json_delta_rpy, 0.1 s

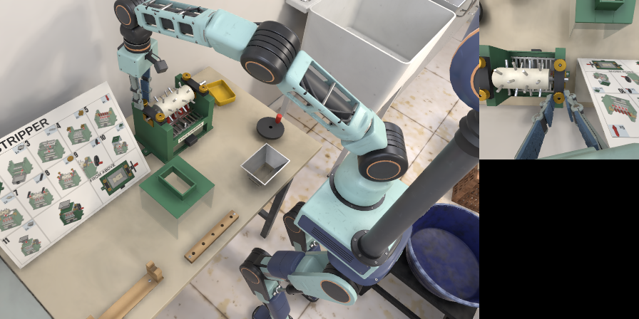R 634 197 948, 0 1 -100, -29 96 1, 25. Base. Camera -7 683 1749, 31 -52 -80, -75 -64 13

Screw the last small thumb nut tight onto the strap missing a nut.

{"arm": {"grip": 0.10}}
